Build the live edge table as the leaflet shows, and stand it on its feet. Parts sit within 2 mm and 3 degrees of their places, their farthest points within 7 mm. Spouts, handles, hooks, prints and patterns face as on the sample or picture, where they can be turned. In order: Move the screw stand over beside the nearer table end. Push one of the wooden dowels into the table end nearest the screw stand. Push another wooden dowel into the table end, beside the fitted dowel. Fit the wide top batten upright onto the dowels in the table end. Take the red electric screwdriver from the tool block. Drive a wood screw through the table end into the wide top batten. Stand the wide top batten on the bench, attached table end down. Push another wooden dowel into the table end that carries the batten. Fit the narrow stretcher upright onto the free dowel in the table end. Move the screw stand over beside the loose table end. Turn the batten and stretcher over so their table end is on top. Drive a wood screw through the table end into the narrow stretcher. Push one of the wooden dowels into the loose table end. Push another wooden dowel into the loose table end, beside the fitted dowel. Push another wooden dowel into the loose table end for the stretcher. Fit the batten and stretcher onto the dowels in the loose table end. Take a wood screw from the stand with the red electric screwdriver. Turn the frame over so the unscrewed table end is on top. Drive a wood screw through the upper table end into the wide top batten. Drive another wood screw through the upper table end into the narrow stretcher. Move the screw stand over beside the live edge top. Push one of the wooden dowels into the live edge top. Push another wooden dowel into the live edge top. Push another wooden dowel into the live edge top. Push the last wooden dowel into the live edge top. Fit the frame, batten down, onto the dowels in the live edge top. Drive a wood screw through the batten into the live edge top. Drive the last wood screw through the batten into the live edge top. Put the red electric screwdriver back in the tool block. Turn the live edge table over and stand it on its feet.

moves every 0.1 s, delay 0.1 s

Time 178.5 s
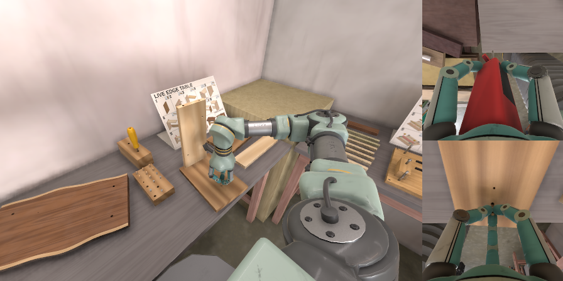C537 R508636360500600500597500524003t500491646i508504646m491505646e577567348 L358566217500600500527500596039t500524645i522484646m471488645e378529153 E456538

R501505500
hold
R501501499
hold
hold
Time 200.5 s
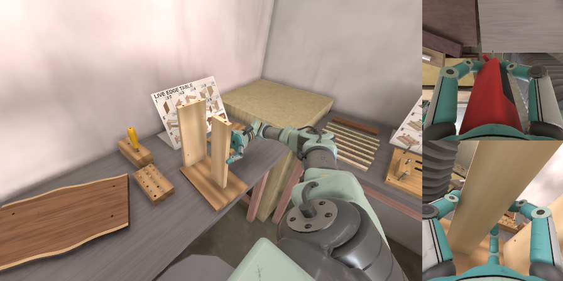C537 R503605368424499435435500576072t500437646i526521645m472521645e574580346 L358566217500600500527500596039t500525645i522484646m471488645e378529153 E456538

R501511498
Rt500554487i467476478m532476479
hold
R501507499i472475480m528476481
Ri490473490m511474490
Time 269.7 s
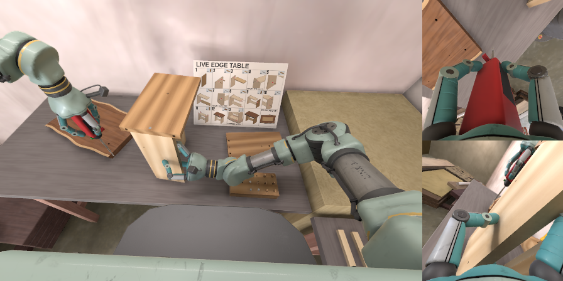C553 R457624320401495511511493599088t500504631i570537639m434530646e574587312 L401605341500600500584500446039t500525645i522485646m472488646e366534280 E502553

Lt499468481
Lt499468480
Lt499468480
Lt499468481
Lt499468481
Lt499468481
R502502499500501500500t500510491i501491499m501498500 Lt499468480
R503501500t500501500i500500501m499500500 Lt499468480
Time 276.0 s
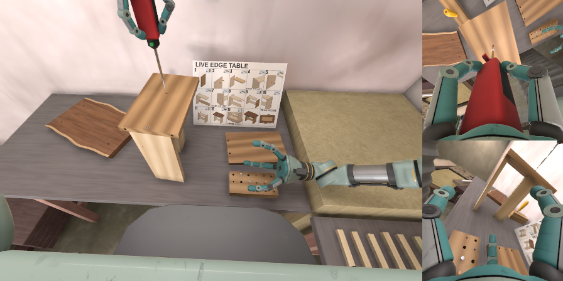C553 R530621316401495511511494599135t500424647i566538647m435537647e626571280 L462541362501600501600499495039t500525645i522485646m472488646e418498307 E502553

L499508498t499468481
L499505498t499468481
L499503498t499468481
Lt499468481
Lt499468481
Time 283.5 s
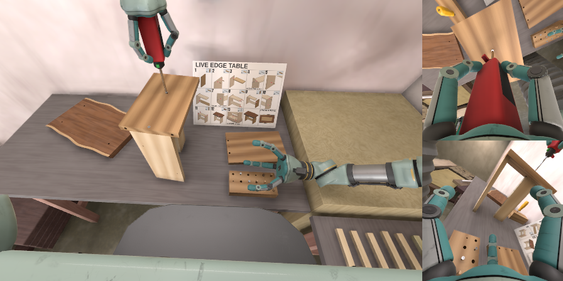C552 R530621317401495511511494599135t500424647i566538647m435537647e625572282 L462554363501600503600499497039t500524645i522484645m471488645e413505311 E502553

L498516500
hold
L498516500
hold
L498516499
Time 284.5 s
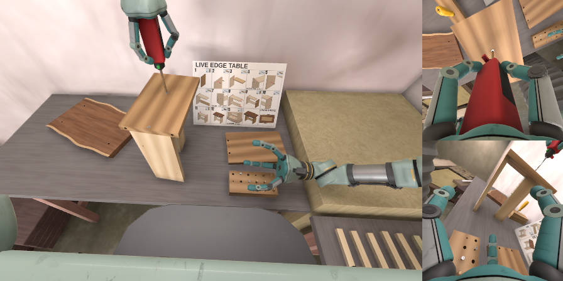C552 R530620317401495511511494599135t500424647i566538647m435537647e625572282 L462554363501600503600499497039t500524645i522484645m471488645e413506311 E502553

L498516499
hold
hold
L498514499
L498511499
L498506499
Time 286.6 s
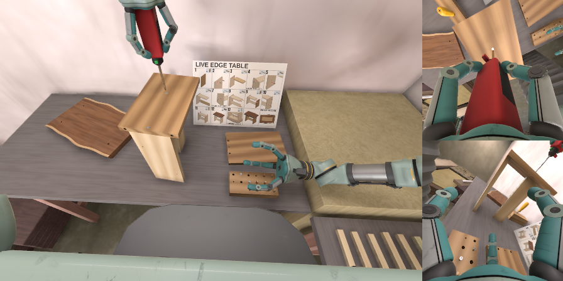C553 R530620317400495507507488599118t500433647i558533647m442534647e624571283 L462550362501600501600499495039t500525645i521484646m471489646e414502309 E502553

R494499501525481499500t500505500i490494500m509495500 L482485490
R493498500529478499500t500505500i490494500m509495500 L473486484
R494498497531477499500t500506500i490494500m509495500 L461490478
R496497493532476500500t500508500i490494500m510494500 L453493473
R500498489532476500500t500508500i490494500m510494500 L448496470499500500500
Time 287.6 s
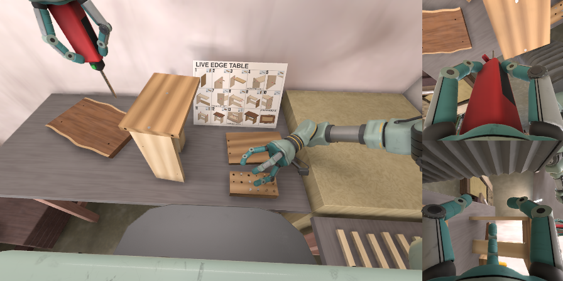C553 R531620309420521444455417533060t500455647i529516647m469518647e612563299 L427544343501600501600499495039t500525645i521484646m470489646e383503285 E502553

R516497491531474500500t500512500i489494500m511493500 L456511474
R517497495531474500500t500512500i490494500m512494500 L461521476
R519497501530474500500t500512500i495497500m506497500 L468533480
R520496506530474500500t500512500i496498499m505497499 L474542484
R520496510530474499500t500505500i497499499m503498499 L478548486
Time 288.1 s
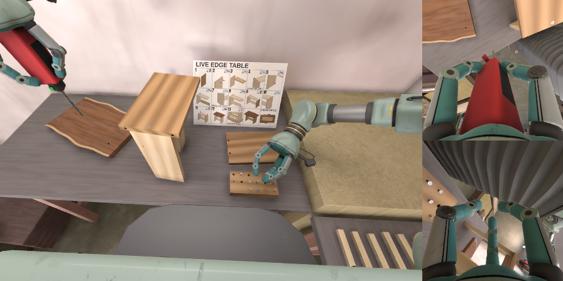C553 R540620307446552434455416471026t500474647i516509647m483510647e611550302 L408554332501600500600499495039t500525645i521484646m470489646e369513274 E502553

R519497513530473498500t500509496i486492493m515492493 L480551487
R519498515530473498500t500504500i499500500m501499500 L481552487
R519499516529473497500t500508497i492495496m509495495 L481552487
R518505516529474496500t500517492i483490488m517490488e496476500 L483546488i459524467m544523468e488525487
R517514515530474495500t500501500i501500500m499501500e498483499 L486539490
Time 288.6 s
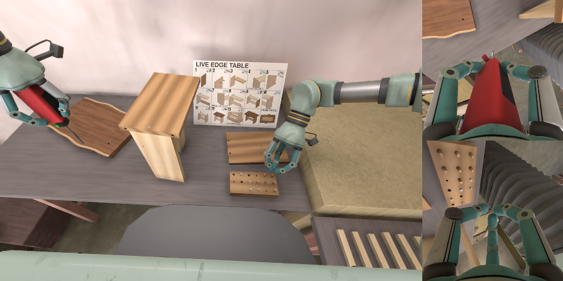C553 R549621315474582449477443421006t500485645i508505644m492504643e610538302 L398579327501600500600499495039t500525645i521484646m470489646e360529266 E502553

R516528513530474495500t500495503i508505504m491506504e501500499 L491527492
R514540510529475494500e503513500 L494518494
R511547507527478494500t500497502m494504503e503526501 L498507497
R508545505524481495500t500499501e501528502 L500501498
R506536503518486496500e503527500
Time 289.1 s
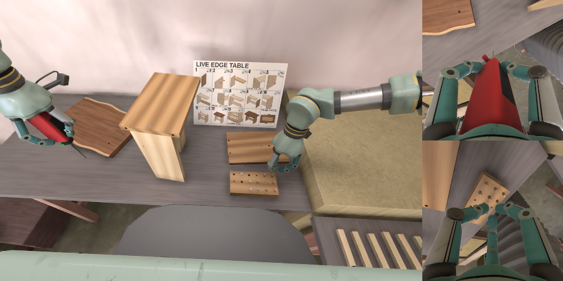C553 R556639322497599488512489401016t500484646i514507646m486508646e612543301 L394590325501600500600499495039t500525645i521484646m470489645e358534263 E502553

R504524502513490497500e503524499
R502512500
R501505499503498500500
hold
hold
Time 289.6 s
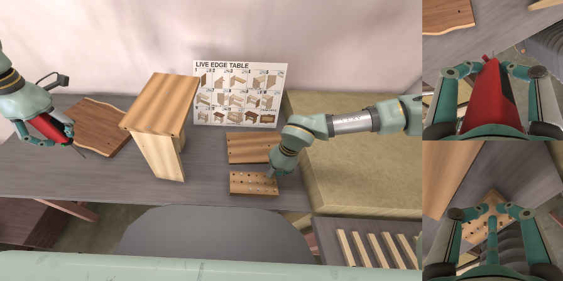C553 R557646323499600500521500402017t500483647i514508646m486508646e613550301 L394590324501600500600499495039t500525645i521484646m470489645e358534263 E502553

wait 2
R503499499 L502497499
R504499499 L504496499
R504500499
L503497499
hold
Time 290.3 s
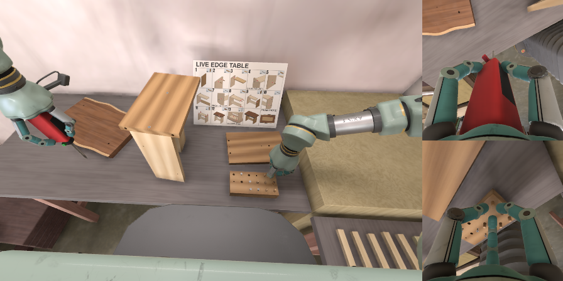C553 R558646323499600500521500402017t500483647i514508646m486508646e613550300 L395590325501600500600499495039t500525645i521484646m470489645e358533264 E502553

hold
hold
R501500498
R501503498
R501506499501500499500
R500509499
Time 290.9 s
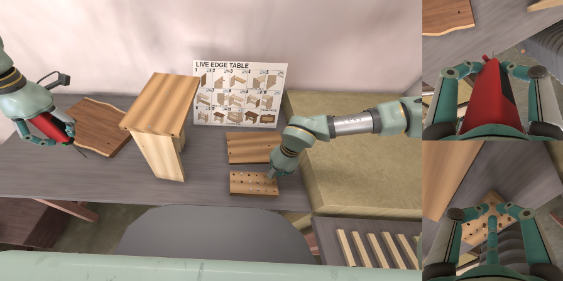C553 R558648323500600500521500402017t500484647i514508646m486508646e613550300 L395590325501600500600499495039t500525645i521484646m470489645e358533264 E502553

R500510499
R501510499
R501508499
R501505499
hold
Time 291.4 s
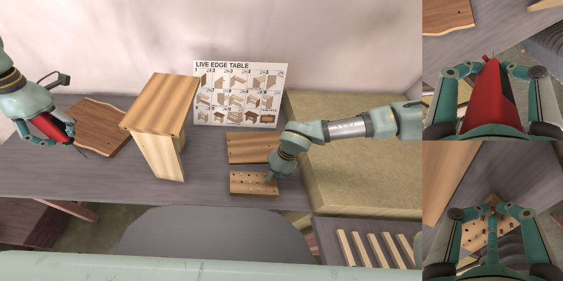C553 R558652323500600500521500402017t500484647i514508646m486508646e612554301 L395590325501600500600499495039t500525645i521484646m470489645e358533264 E502553

hold
R501500498
hold
hold
Rt500504500i497499500m503498500
Rt500505500i496498500m504498500
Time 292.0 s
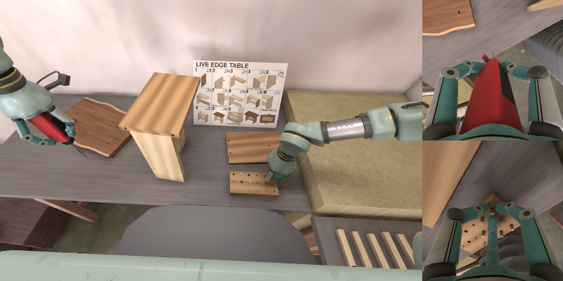C553 R558652323500600500521500402017t500484647i514508646m486508646e612554301 L395590325501600500600499495039t500525645i521484646m470489645e358533264 E502553

Rt500505500m504498500
Rt500505500i496498500m504498500
Rt500505500i496498500m504498500
Rt500505500i496498500m504498500
R501499499t500502499i498499499m503498499
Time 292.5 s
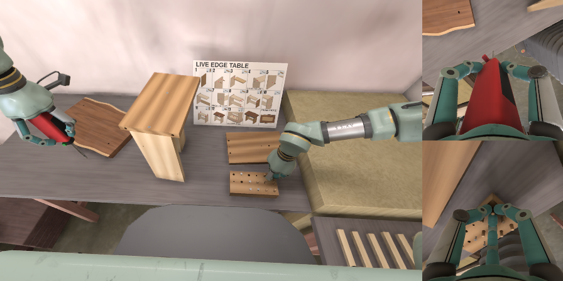C553 R558652323500600501521500402006t500490647i509506647m490506647e612554301 L395590325501600500600499495039t500525645i521484646m470489645e358533264 E502553

Rt500505497i494496496m507496496
Rt500506496i492495494m508494494
Rm508495495
hold
Ri493496496
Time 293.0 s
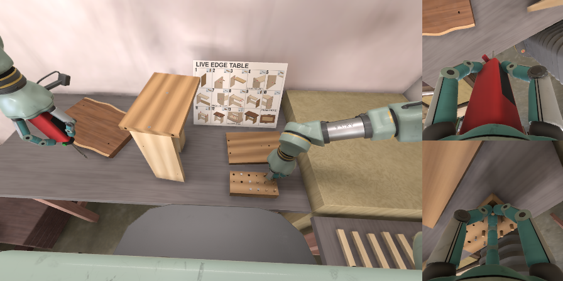C553 R558652323500600500521500402003t500491647i509505646m491505646e612554301 L395590325501600500600499495039t500525645i521484646m470489645e358533264 E502553

hold
hold
hold
R501498499
R501496499
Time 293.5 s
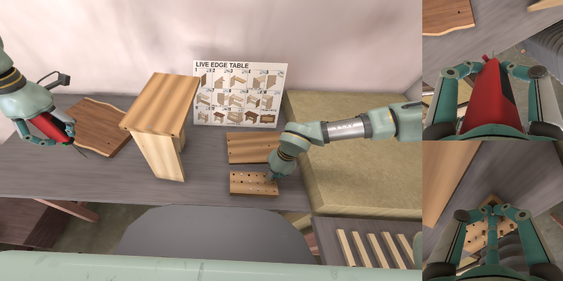C553 R558652323500600500521500402003t500491646i509505646m491505646e612554301 L395590325501600500600499495039t500525645i521484646m470489645e358533264 E502553

R501493499
R501491499
R501487499
R501484499
R498482502500499500500
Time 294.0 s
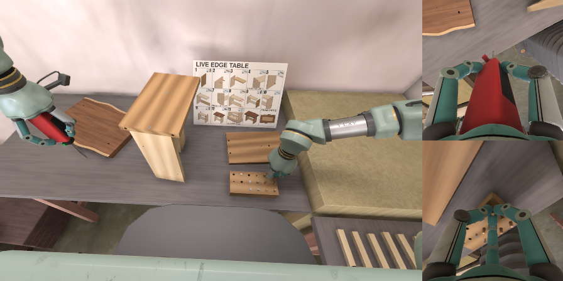C553 R558648323500600501521501402003t500491646i509505646m491505646e613551301 L395590325501600500600499495039t500525645i521484646m470489645e358533264 E502553

R494482507
R485485518500497500500
R477489527500495500500
R468495538499494500500
R462499546500493500500
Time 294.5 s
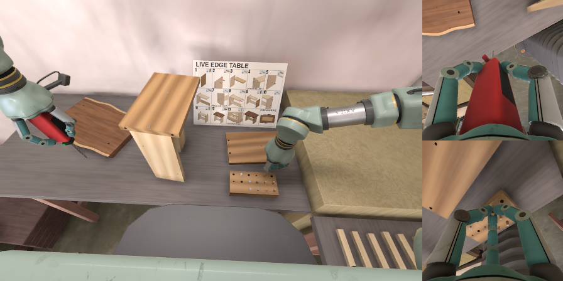C553 R550642333501600500526500404003t500491646i509505646m491505646e604548307 L395590325501600500600499495039t500525645i521484646m470489645e358533264 E502553

R458503550500492501500
R457504552500491501500
R457504552500491501500
R458503551501492500500
R462505546501493500500
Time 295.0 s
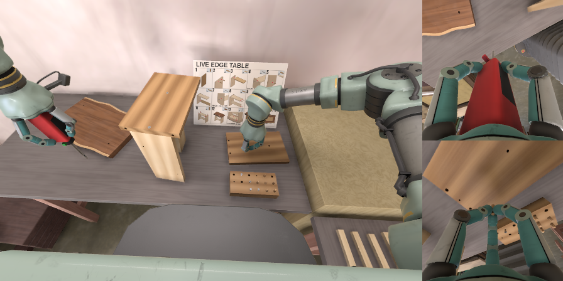C553 R530644357500600499539499408003t500491646i509505646m491505646e580553319 L395590325501600500600499495039t500525645i521484646m470489645e359533263 E502553

R467506539501494500500
R476508529501495501500
R484508519
R493507510501498500500
R498505503501499500500
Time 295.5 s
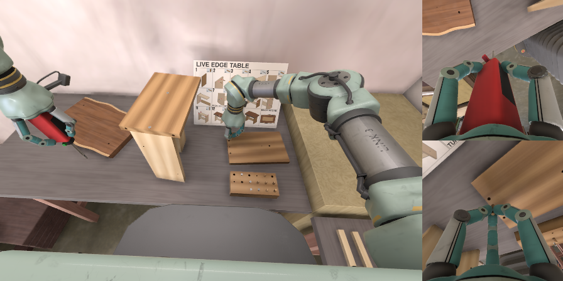C553 R519648370500600499545499411003t500491646i509505646m491505646e562560322 L395590324501600500600499495039t500525645i521484646m470489645e359533263 E502553

hold
hold
hold
R501499498
hold
hold
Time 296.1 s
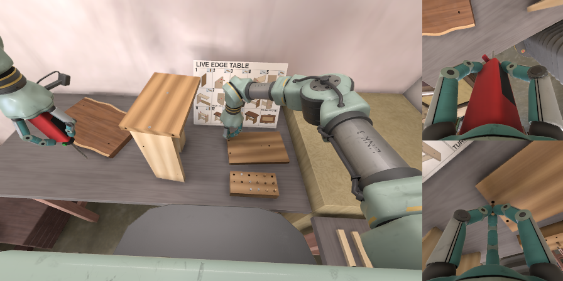C553 R519650371500600500546500411003t500491646i509505646m491505646e561561322 L395590325501600500600499495039t500525645i521484646m470489645e359533264 E502553

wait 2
R501500497
R501502497
R501505497
R501507498i494497497
R501507498 Li459523467m544523469
R501506499
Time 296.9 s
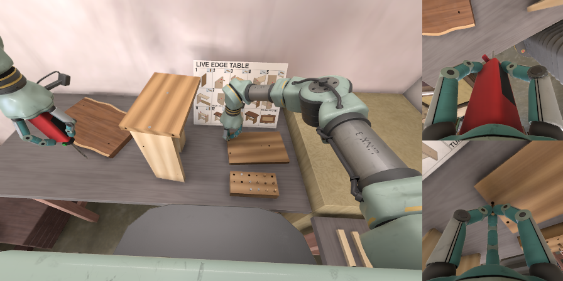C553 R519652370500600500546500411004t500491646i509505646m491505646e560563322 L395590325501600500600499495039t500525645i521484646m470489645e359533264 E502553

R501504499
R501502498
hold
hold
Rt500503498i497498498m504498498
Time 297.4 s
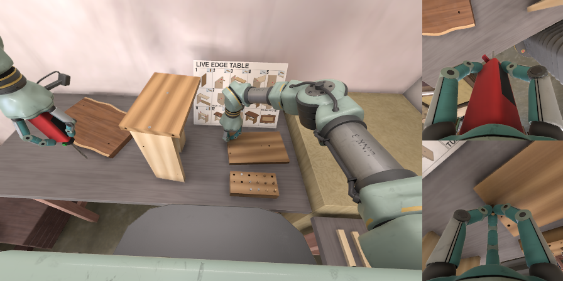C553 R519654371500600500546500411005t500490647i510505646m491505647e560564322 L395590324501600500600499495039t500525645i520483646m470490646e359533264 E502553

Rt500501500i499500500m500500501
Rt500499500i501501500m499501500
Rt500497500i502502500m497502500
Rt500496499i503502499m497502499
Ri502502500
Ri501501500m498501500
Rt500499501
R502495499
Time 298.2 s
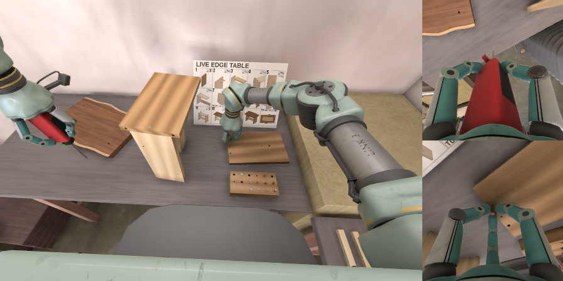C553 R519654370500600500546500411013t500486647i512507646m488507646e560564322 L395590324501600500600499495039t500525645i520483646m470490646e359533264 E502553

R502490499i501500500
R502486499t500499500
R502484498
R501486498i500500501
R501491498
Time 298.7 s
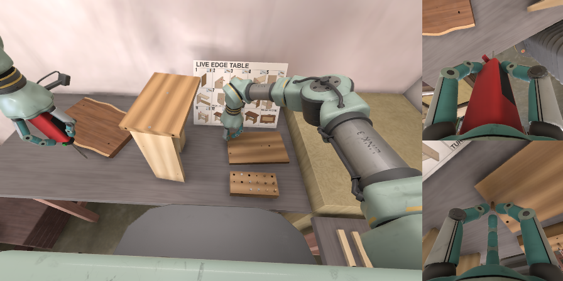C553 R519649371500600500546500411014t500485647i513507647m488507646e562560322 L395590325501600500600499495039t500525645i520483646m470490646e359533264 E502553

hold
hold
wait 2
Rt500505500i496498500m503498501
R501499498i495497500
Rt500506500i495497500m504497500
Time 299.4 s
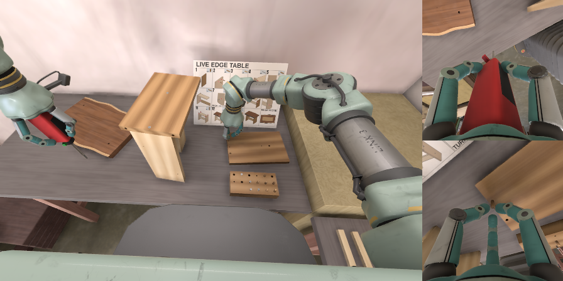C553 R519648371500600500546500411009t500488647i511506647m489507647e562560322 L395590325501600500600499495039t500525645i520483646m470490646e359533264 E502553

R501500499501500500500t500506500i494497500m505497500
R502502499t500505500i494497500m505497500
R502504498t500505500m505497500
R502506498t500504498i494496497m505497497
R501507498t500506497i493496495m506496496
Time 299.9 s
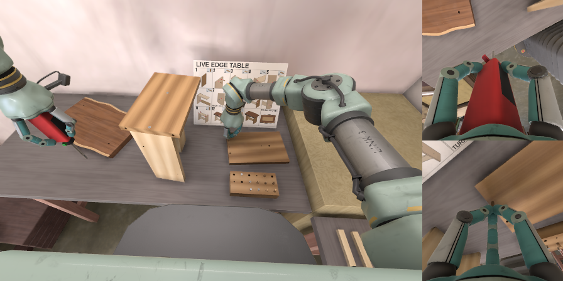C553 R519650371500600500546500411000t500493648i506504649m493504648e562561322 L395590325501600500600499495039t500525645i520483646m470490646e359533264 E502553

R501509498i494496497m506497497
R501509498t500508496i490494494m509495495
R501511498t500507497
R501513499
R501514499
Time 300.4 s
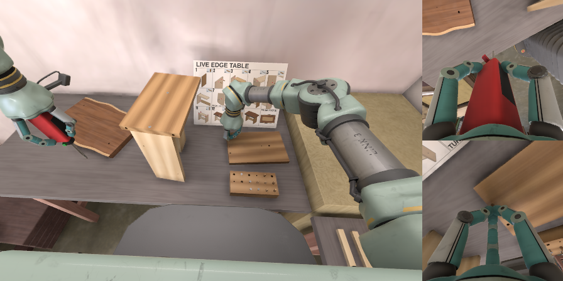C553 R519653372500600501546501411000t500495647i505503647m495504646e560564323 L395590325501600500600499495039t500525645i520483646m470490646e359533265 E502553

R501514498
R502513498
hold
hold
R502503497t500503499i495497498m504497498
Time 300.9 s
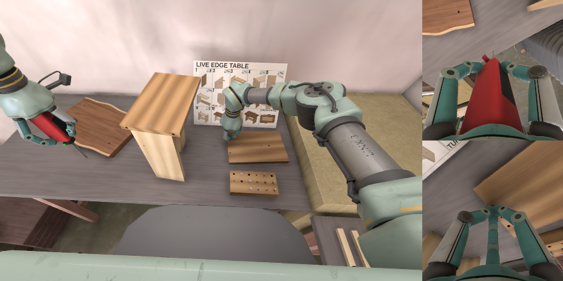C552 R519654372500600501546501411000t500495647i505504647m495504646e560564323 L395590326501600500600499495039t500525645i520483646m470490646e359533266 E502553

R503493496500499500500t500501500i500499500m500499500
R507488489500495500500t500499500i501501500m499501500
R513485480500489501500t500496499i504502499m496502500
R522485467500480500500t500490499i508504499m492504500
R530487455500473500500m493503500
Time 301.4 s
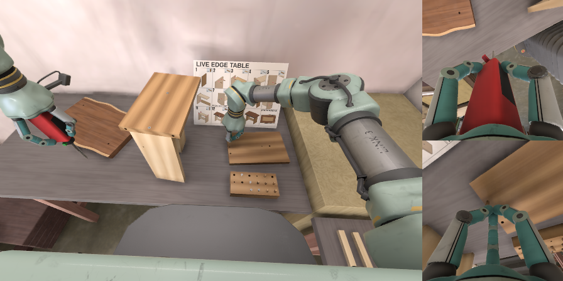C553 R524649363500600501561501420009t500488647i510506647m490507647e570558321 L395590324501600500600499495039t500525645i520483646m470490646e359533263 E502553

R537491446500467500500 Li460524467m545522468
R540494441499464500500e550479485
R541496439499462500500e548480483
R541496439499462500500e544481480 Le501501504
R537497443499466500500e543490478
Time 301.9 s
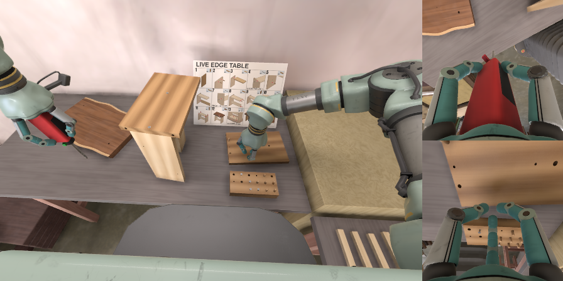C553 R540647339500600501592501461017t500484647i514508647m486508647e593548314 L395590325501600500600499495039t500525645i521483646m470489646e358534264 E502553

R532497450499470500500e538500478
R524497462499478500500e530506481
R517497475499485500500e523507485
R509499486499492500500
R504499495
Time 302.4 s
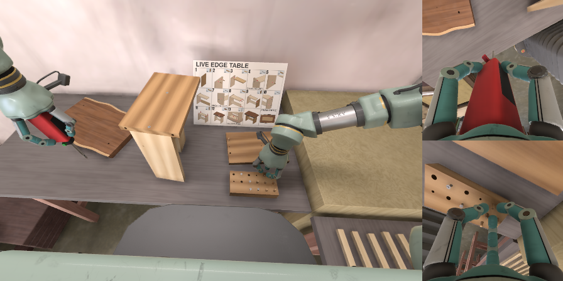C553 R550646324499600500600501494017t500484647i514508647m486508647e607549305 L395590325501600500600499495039t500525645i521483646m470489646e358534264 E502553

hold
hold
hold
R501501498
R500503498
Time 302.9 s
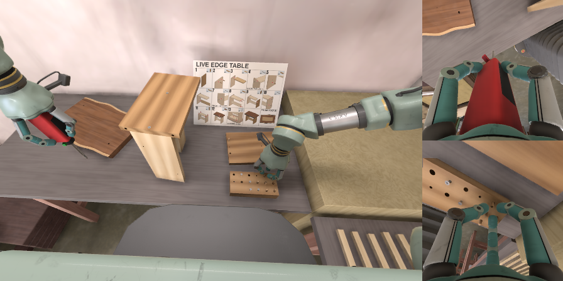C553 R550647323499600500600501495017t500484647i514508647m486508647e607549305 L395590325501600500600499495039t500525645i521483646m470489646e358534264 E502553

R500506499501500500500
R499508499
R500510499
R500510499
R501508499
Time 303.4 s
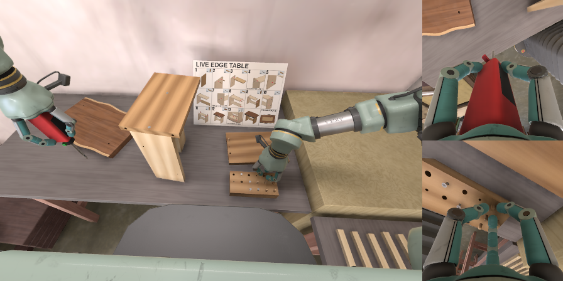C553 R550651323500600500600500495017t500484647i514508647m486508647e606552306 L395590325501600500600499495039t500525645i521483646m470489646e358534264 E502553

R501506499
hold
hold
hold
hold
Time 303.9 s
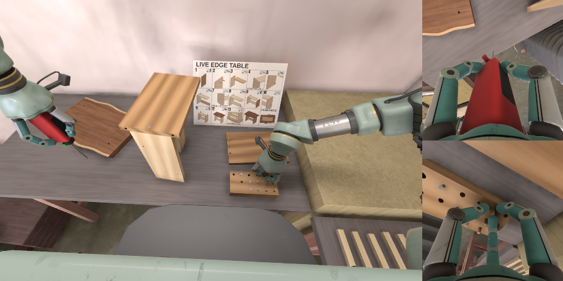C553 R550652324500600500600500495017t500484647i514508647m486508647e606553306 L395590325501600500600499495039t500525645i521483646m470489646e358534264 E502553

Rt500505500i495497500m505497500
hold
Rt500505500i495497500
Rt500505500i495497500m505497500
Rt500505500i495497500m505497500
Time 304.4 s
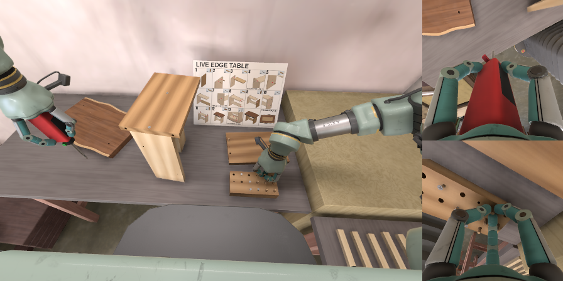C553 R550652324500600500600500495006t500489647i510506647m491506647e606553306 L395590325501600500600499495039t500525645i521483646m470489646e358534264 E502553

Rt500501500i498498499m502498499
Rt500504497i493496495m506496495
Rt500506495i490494493m509494493
Ri491495494m509495494
Rt500506497
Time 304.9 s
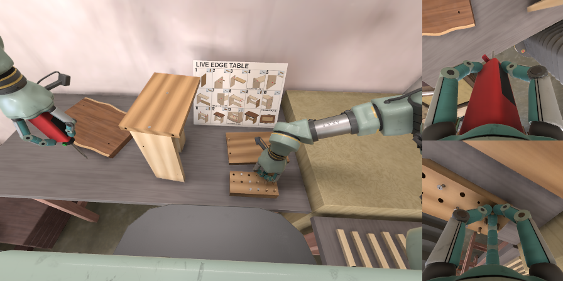C553 R550652324500600500600500495003t500490646i508505646m492505646e606553306 L395590325501600500600499495039t500525645i521483646m470489646e358534264 E502553

Ri492496496m508496496
hold
hold
hold
R501498499
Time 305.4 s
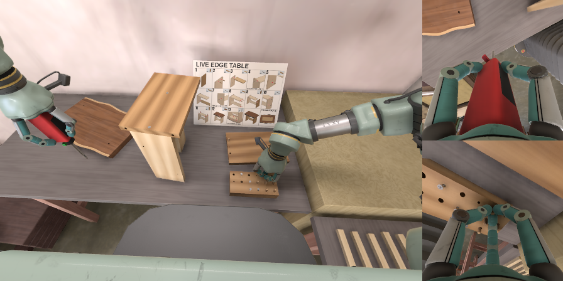C553 R550652324500600500600500495004t500490646i508505647m492505646e606553306 L395590325501600500600499495039t500525645i521483646m470489646e358534264 E502553

R501496499
R501494499
R501492498
R501488498
R500485499
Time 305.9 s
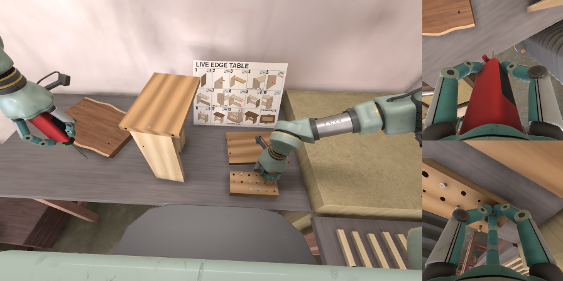C553 R550649323499600500600501495004t500490646i508505647m492505646e606552306 L395590325501600500600499495039t500525645i521483646m470489646e358534264 E502553

R498483502500501499500
R495483504500503499500
R488485511500507500500
R480488519500510500500
R470494529500515500500
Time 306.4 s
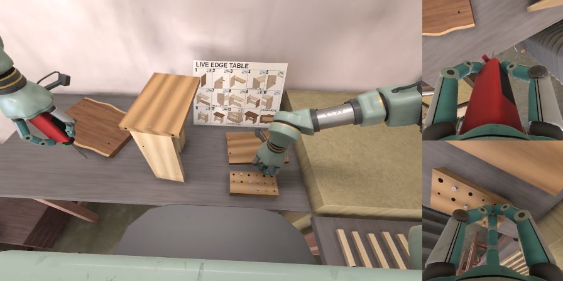C553 R544643329500600500599500486004t500490646i508505647m492505646e603548308 L395590325501600500600499495039t500525645i521483646m470489646e358534264 E502553

R461499537500518500500
R456504541500521500500
R455505542500522500500
R460507537500520500500
R466508532501517500500
